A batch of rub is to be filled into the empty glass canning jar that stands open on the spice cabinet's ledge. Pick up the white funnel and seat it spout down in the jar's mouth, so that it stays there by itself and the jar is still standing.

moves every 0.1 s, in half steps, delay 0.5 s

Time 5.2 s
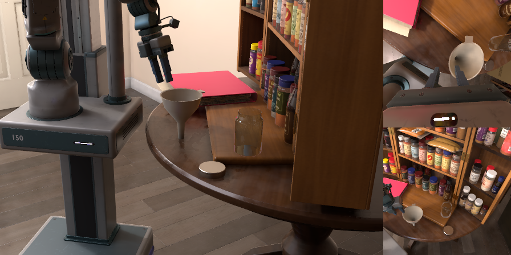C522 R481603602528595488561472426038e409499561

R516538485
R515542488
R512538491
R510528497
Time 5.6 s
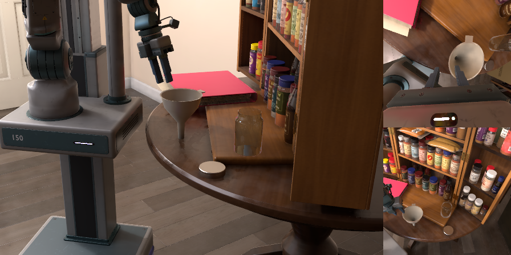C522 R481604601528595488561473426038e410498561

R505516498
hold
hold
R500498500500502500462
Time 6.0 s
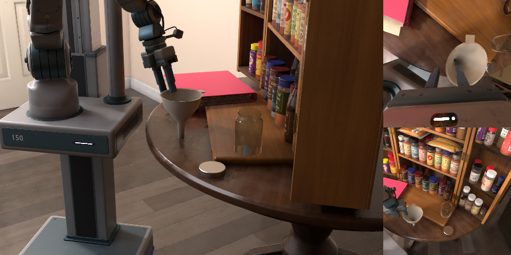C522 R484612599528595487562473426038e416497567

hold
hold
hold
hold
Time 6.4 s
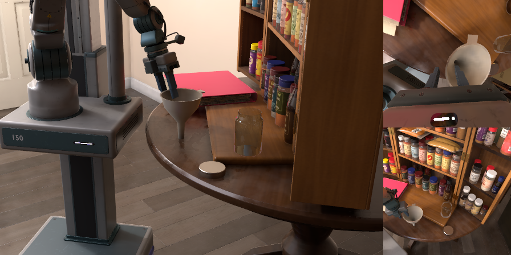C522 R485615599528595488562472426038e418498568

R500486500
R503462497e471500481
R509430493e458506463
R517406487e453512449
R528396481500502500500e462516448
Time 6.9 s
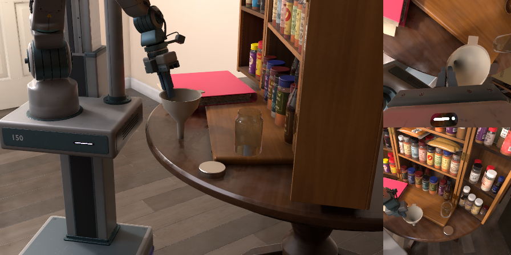C522 R485614599528595487561472426004e418497568

R538396471500506500500e477516459
R552404462498508499500e493512474
R564414453498508499500
R576432445500510500500
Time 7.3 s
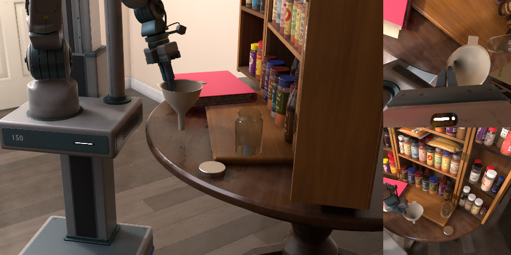C522 R487599597528595487561473425004e410498561

R584446439501510498500
R590464435499510497500e551512493
R593476432499510497500e563522485
R593488432500508500500e570530479
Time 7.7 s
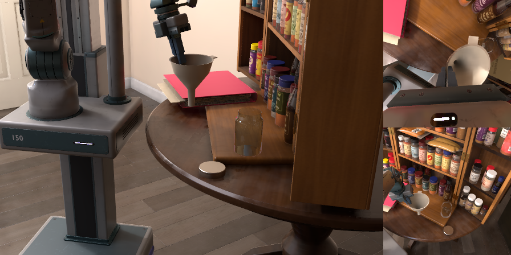C522 R498581588527595486557472422004e408501555

R591496431500508500500e570536477
R579500442499506497500e563534480
R561502454499504497500e548528486
R536500473e529516491
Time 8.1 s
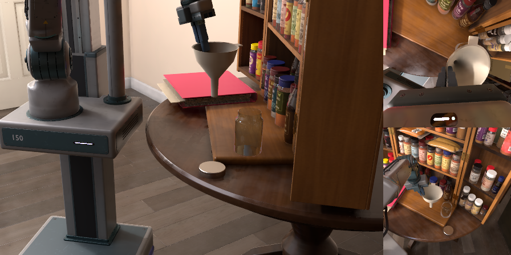C522 R516574575526595484551473418004e418504553

R515500488e512508496
R503500499
hold
hold
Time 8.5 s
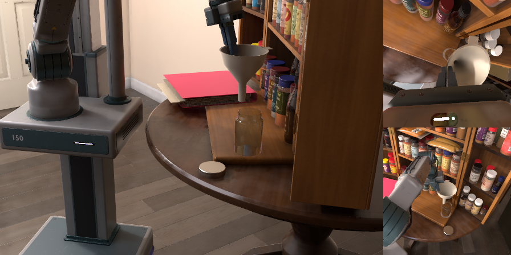C522 R530574564525595483548473417004e431511549

R501516498498502499500
R501532498
R503554499498500499500
R503566499497500501500
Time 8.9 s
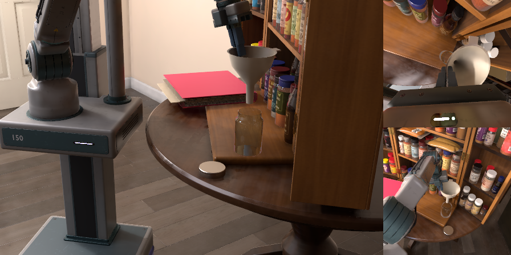C522 R531574563525595483548472417004e432512549

R502570501e519518488
R502562501e517518487
R498548499e510514489
R498534499
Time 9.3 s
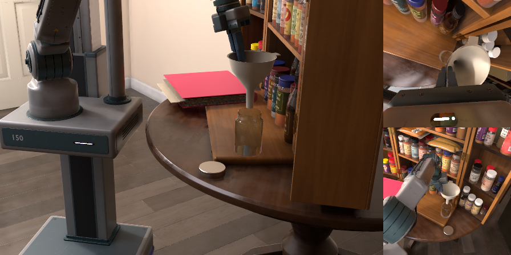C522 R532580563525595482547471417004e433512548

R499524502
R500518500
R500512500
hold
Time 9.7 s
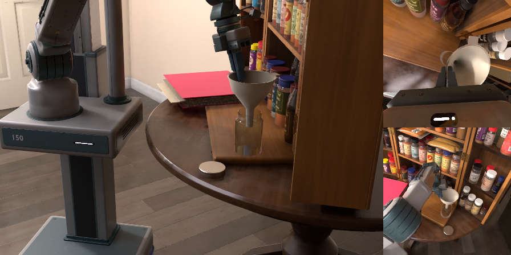C522 R532593563525595481547471417004e437516546

hold
hold
R498498499500500500528
hold
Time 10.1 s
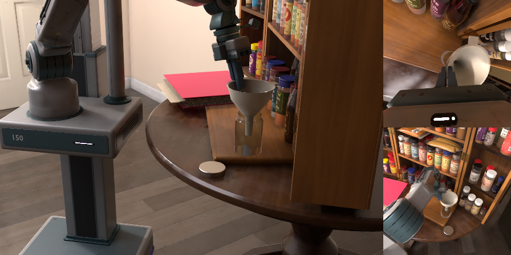C522 R532597563525595481548471417004e438517546

hold
R500500500
R497490503
R493472506
R483446513
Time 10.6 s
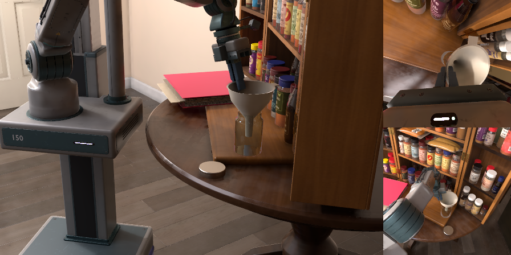C522 R532597563525595481548471417032e437517546

R472426518e462468518
R458420521e450464520
R447426523e442460524
R445440522e444464524
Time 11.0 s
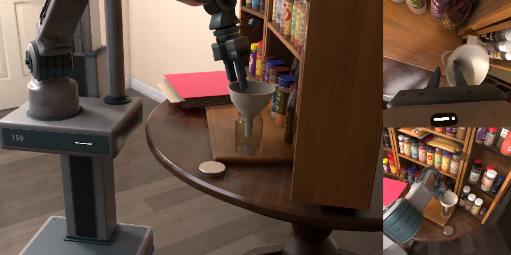C522 R531595563525595481548471417032e437516546

R455458520
R471476511
hold
hold
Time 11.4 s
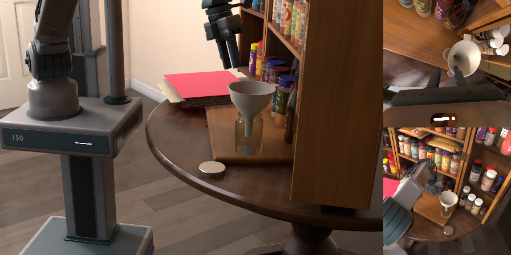C522 R524580567525595481547471417032e427508551

hold
R500500500
hold
hold
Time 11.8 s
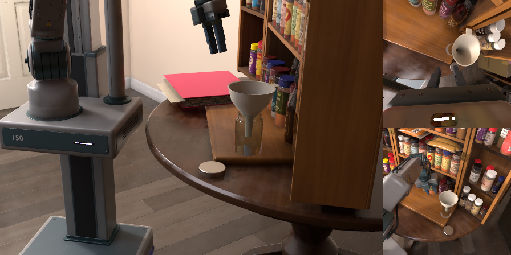C522 R517574570525595481547471417032e420504553

hold
hold
hold
hold
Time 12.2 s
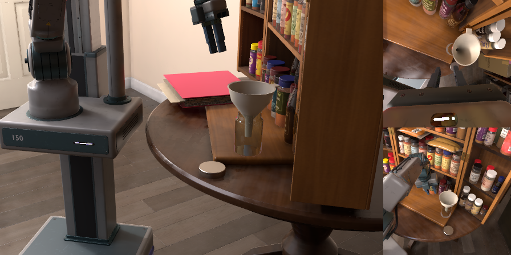C522 R517574570525595481547471417032e420505553

hold
hold
hold
hold
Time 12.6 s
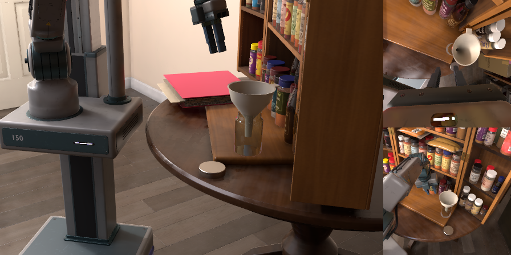C522 R517574570525595481547471417032e420505553

hold
hold
hold
hold
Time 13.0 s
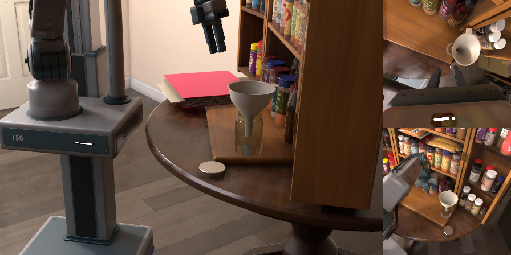C522 R517574570525595481547471417032e420505553

done
